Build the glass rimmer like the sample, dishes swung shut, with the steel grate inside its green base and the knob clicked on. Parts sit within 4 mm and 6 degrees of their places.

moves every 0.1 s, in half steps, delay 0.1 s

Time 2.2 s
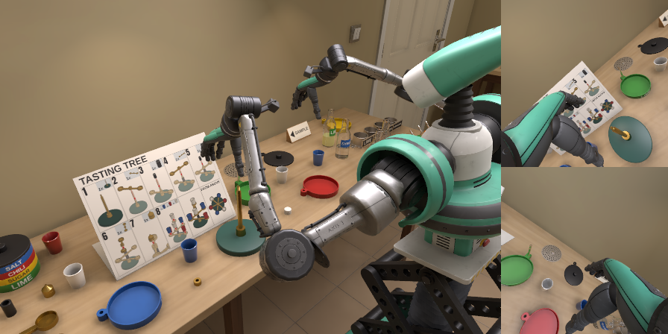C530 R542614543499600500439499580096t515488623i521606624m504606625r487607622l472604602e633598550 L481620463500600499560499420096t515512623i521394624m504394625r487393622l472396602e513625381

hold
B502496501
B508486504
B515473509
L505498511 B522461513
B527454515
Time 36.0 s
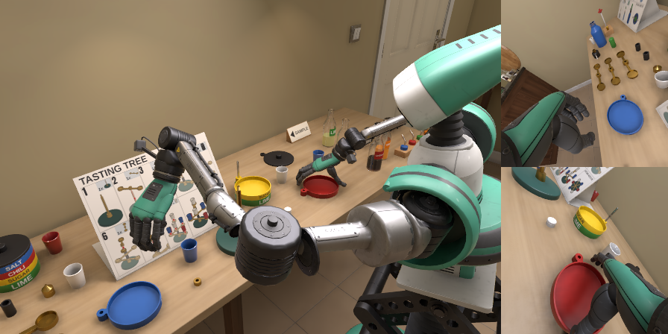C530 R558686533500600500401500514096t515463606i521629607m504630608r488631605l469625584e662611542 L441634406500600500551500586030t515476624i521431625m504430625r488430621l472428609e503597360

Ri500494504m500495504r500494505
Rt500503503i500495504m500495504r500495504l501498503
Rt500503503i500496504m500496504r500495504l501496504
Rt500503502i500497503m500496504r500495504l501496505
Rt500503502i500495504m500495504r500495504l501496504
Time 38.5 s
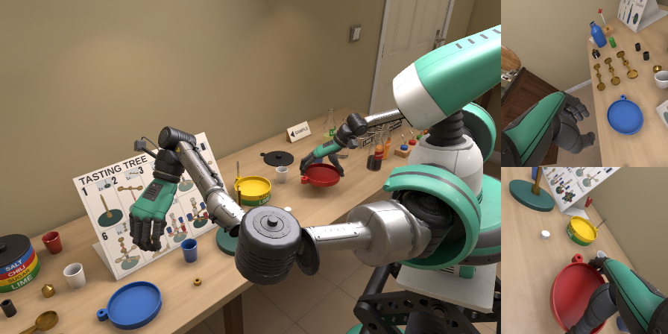C530 R558671532500600500401500517096t515476617i521617618m504617619r488612618l472609599e665609541 L441634406500600499551500586030t515476624i521431625m504430625r488430621l472428609e503597360

R458448490500544500500
R441450487500552500500e411482532
R428458484500554500500e386480532
R416466481500554500500
R411476478500556500500t497517505r501494502
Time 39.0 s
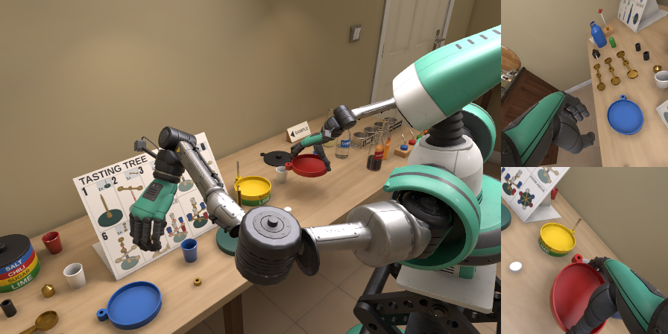C530 R544659529500600499418500557096t515476617i521616618m504617619r488612619l472609599e648606547 L441634406500600499551500586030t515476624i521431625m504430625r488430621l472428609e503597360

R407480477500556500500
R403484476500554500500
R398488475501554502500
R398490473501554502500
R404494473501548502500
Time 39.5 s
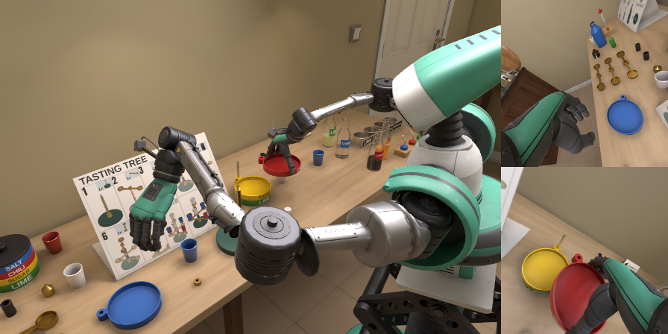C530 R517655523499600498458501591096t515476617i521617618m504617619r488612618l472609599e608603544 L441634406500600499551500586030t515476624i521431625m504430625r488430621l472428609e503598360

R415496475501542502500
R440498483501530502500t496515505i499483506m500490503r501493502
R464498489501518502500
R484498496501508502500
hold
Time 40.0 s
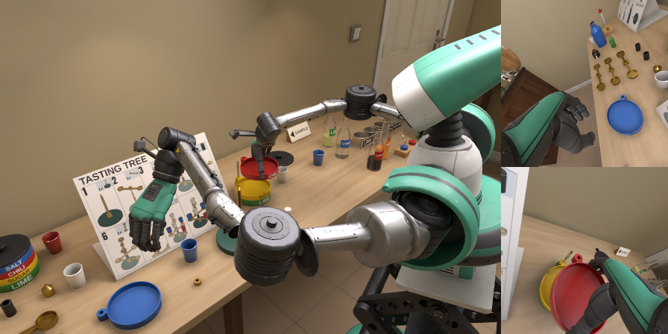C530 R500654517498600498487502599096t515476617i521616618m504616619r488612619l472609599e584603529 L441634406500600500551500586030t515476624i521431625m504430625r488430621l472428609e503598360

hold
hold
R490498511t497514504
R479498522
R476498525500502500500
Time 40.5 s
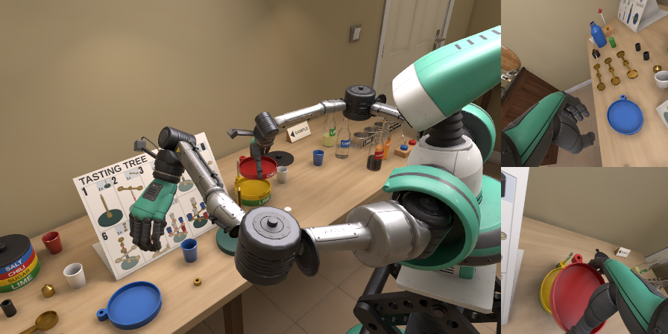C530 R499654519498600498487502599096t515476617i521616618m504617619r488612619l472609599e583603528 L441634406500600500551500586030t515476624i521431625m504430625r488430621l472428609e503598360

R479498522
R485498514
R492500508500500500500
R497504503
R500510500
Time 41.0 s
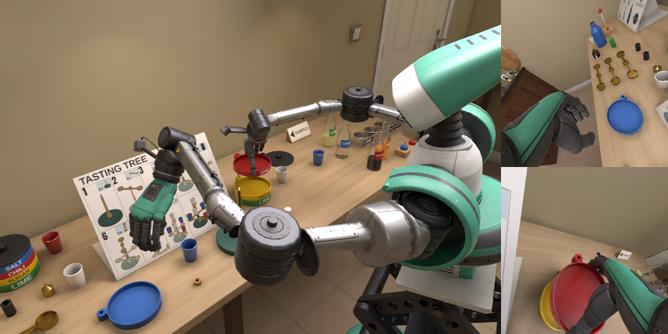C530 R494654524498600498488502599096t515476617i521616618m504617619r488612618l472609599e580603526 L441634406500600500551500586030t515476624i521431625m504430625r488430621l472428609e503598360

R502516499
R502518499t496513504m501490502r501492503
hold
R500502500
Rm500490502r501491503
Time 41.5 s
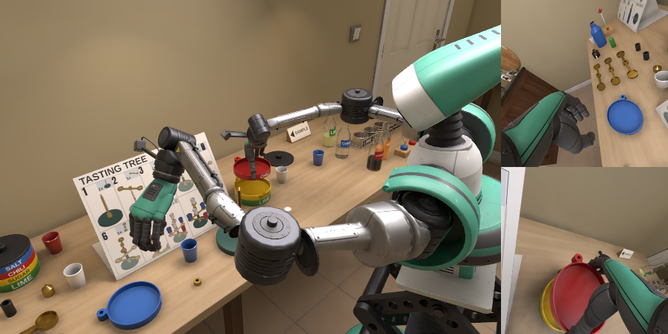C530 R494658524498600498488502599096t515476617i521616618m505617619r488612619l472609599e580605526 L441634406500600500551500586030t515476624i521431625m504430625r488430621l472428609e503598360

hold
R500502500
R501524502497500497500
R499546502494500493500
R501560502
R501560502
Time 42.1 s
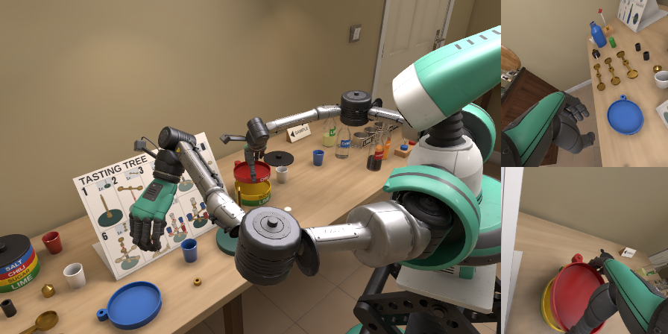C530 R494663524500600496488504599096t515476617i521616618m504617619r488612619l472609599e579607525 L441634406500600500551500586030t515476624i521431625m504430625r488430621l472428609e503598360

R502544501501500504500
R502522499503500505500
R502510499
hold
hold
